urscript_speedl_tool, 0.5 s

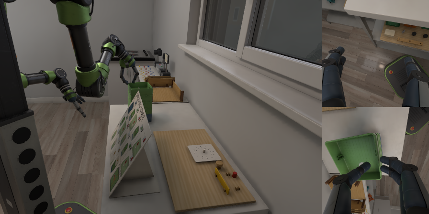R -164 381 1193, 12 99 1, -97 12 -22, 21, tips 0 -20 145, 12 18 146, -12 18 146. L -457 566 1185, 42 84 34, 36 19 -91, 126, tips 0 75 145, 12 -74 147, -12 -74 147. Base. Camera 1513, 2 41 91, 100 -5 0

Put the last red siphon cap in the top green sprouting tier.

speedl(in_tool([0.088, -0.118, -0.015, 0.25, -0.05, 0.66]), a=5) # right
rq_move(205) # right
set_thumb([0.000, 0.000, 0.000]) # right
set_index([0.000, 0.000, 0.000]) # right
set_middle([0.000, 0.000, 0.000]) # right
speedl(in_tool([0.000, 0.000, 0.000, 0.00, 0.00, 0.00]), a=5) # left
rq_move(0) # left
set_thumb([0.000, 0.000, 0.000]) # left
set_index([0.000, 0.000, 0.000]) # left
set_middle([0.000, 0.000, 0.000]) # left
set_base([0.000, 0.000, 0.000])
